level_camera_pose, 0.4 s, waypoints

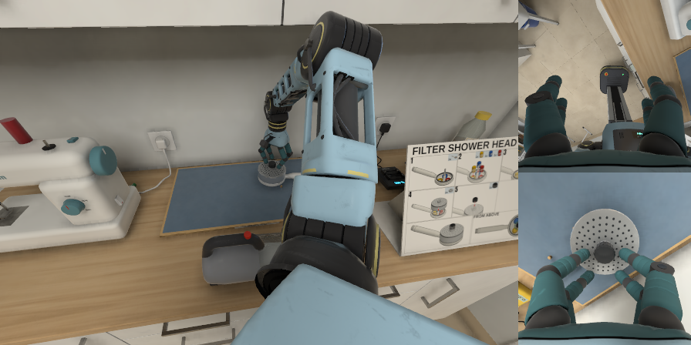R 60 449 604, 0 100 0, -83 0 56, 38, tips 18 -27 131, 19 27 131, -19 23 131, -19 -24 131. L -483 101 -16, 0 100 0, 44 0 90, 112, tips 19 66 131, 19 -66 131, -19 -66 131, -19 66 131. Base. Head -64 40. Camera 532, 0 64 77, 100 0 0
R515612401500600500417500556038t500500500i500500500m500500500r500500500 L379525246500600500544500590112t500500500i500500500m500500500r500500500 B500500500 E500500

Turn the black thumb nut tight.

R517605395500600500417500556050t500494500i500506500m500510500r500490500 E501500
